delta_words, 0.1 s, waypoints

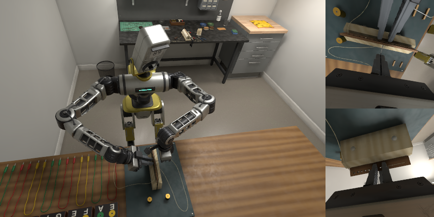R -8 852 437, 80 58 15, -19 0 98, 14. L 55 844 448, -1 100 0, -18 0 98, 1. Base. Camera 1808, 5 72 69, 100 -7 0

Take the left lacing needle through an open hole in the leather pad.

R left 1 L left 5 near 1 tipaway 0 close 1 B500500500
